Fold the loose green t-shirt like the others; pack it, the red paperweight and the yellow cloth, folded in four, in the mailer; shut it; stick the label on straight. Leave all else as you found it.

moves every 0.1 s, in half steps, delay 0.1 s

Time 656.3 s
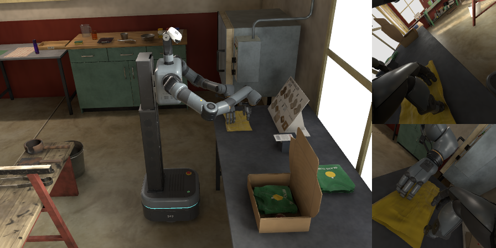C529 R592780781499600502494498600052t517512623i527581624m506581624r484581621e523731707 L562797800500600499494501600055t517489624i527418625m506418625r484418621e510756895

hold
hold
L500504500
L500506500t500499499
L500506500
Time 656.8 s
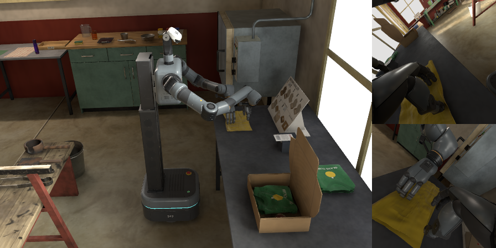C529 R592780781500600502494498600052t517512623i527581624m506581624r484581621e523731707 L562797800500600499494501600055t517489624i527418625m506418625r484418621e510756895

hold
L499508502
hold
Lt500499501
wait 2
Lt500495500i500505500m500505500r500505500
hold
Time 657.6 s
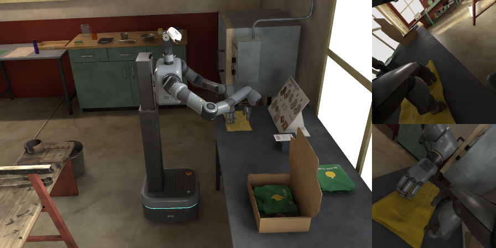C529 R592780781500600502494498600052t517512623i527581624m506581624r484581621e523731707 L562797800500600499494501600053t517488624i527419625m506419624r484419621e510756895

L500506500i500505500m500505500r500505500
Lt500495500i500505500m500505500r500505500
Li500505500m500505500r500505500
L501508503t500495500i500505500m500505500r500505500
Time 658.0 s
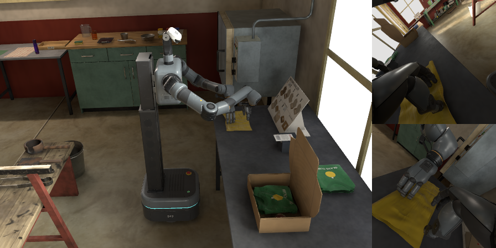C529 R592780781500600502494498600052t517512623i527581624m506581624r484581621e523731707 L562797800500600499494501600045t516486624i526424625m506424624r485425621e510756895

Li500505500m500505500r500505500
Lt501495500i500505500m500505500r500505500
L499506502t501495500i500505500m500505500r500505500
Lt500494500i500505500m500505500r500505500
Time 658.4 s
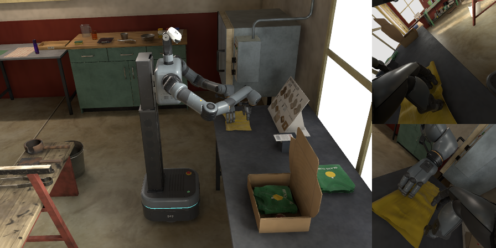C529 R592780781500600502494498600052t517512623i527581624m506581624r484581621e523731707 L562797800500600499494501600037t516483624i526430625m506430625r485431621e510756895

L500508500t500494500i500505500m500505500r500505500
Lt500494500i500505500m500505500r500505500
Lt501494500i500505500m500505500r500505500
Lt501493500i499505500m500505500r500505500
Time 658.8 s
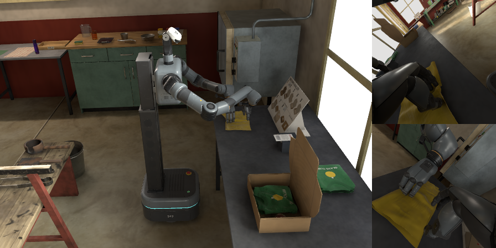C529 R592780781500600502494498600052t517512623i527581624m506581624r484581621e523731707 L562797800500600499494501600026t516478624i525436625m506437625r486438621e510756895

Lt501493500i499506500m500505500r500505500
L499508502t500492500i499506500m500505500r500505500
L499506502t500492500i499506500m500505500r500505500
Lt500492500i499507500m500505500r500505500
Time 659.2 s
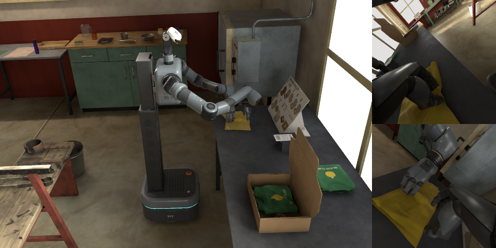C529 R592780781500600502494498600052t517512623i527581624m506581624r484581621e523731707 L562797800500600499494501600014t516472624i524442625m506443625r487444621e510756895

L500508500t501491499i499507499m500506499r500505500
Lt501491499i499508499m500506500r500505500
L499508502t501495499i499507498m500505500r500505500
Lm500505500
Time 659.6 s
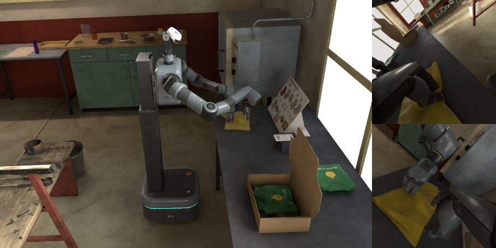C529 R592780781500600502494498600052t517512623i527581624m506581624r484581621e523731707 L562797800500600499494501600004t516468625i524447626m506448625r487450621e510756895

Lt502484496i499509497m500504498
Lt503472490i499515494m500506496
L499506502t505462483i498521490m500509494
L499506502t505463483i498521490m500511494
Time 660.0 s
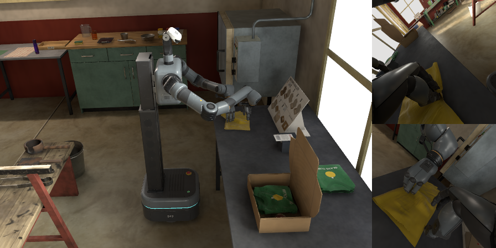C529 R592780781500600502494498600052t517512623i527581624m506581624r484581621e523731707 L562797800500600499494501600000t516466624i524449625m506448625r487452621e510756895

hold
L499508502
Li498522490
hold
hold
Lt505463483m500512494
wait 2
